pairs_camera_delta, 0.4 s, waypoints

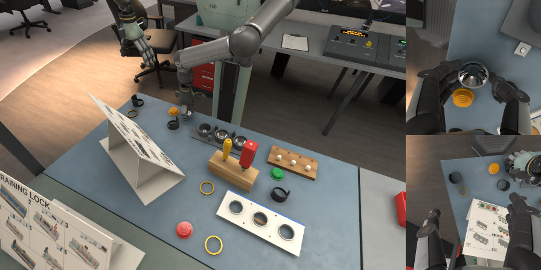R -289 -340 912, -2 68 73, 90 33 -29, 126, tips 0 -75 145, 23 74 147, 0 74 147, -23 74 147. L -85 -115 1109, -3 68 74, -19 72 -67, 55, tips 0 37 145, 23 -30 147, 0 -35 147, -23 -30 147. Base. Camera 759, 2 -68 -73

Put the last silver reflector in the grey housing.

R: position x=+0 y=+0 z=+0 rotation rx=+0.0 ry=-0.1 rz=+0.1 index index_x=+0 index_y=+0 index_z=+0 | L: position x=+0 y=-2 z=-2 grip=+1 thumb thumb_x=+0 thumb_y=+1 thumb_z=+0 index index_x=+0 index_y=+9 index_z=+0 middle middle_x=+0 middle_y=+0 middle_z=+0 ring ring_x=+0 ring_y=+3 ring_z=+0 | base forward=+0 left=+0 turn_left=+0.0
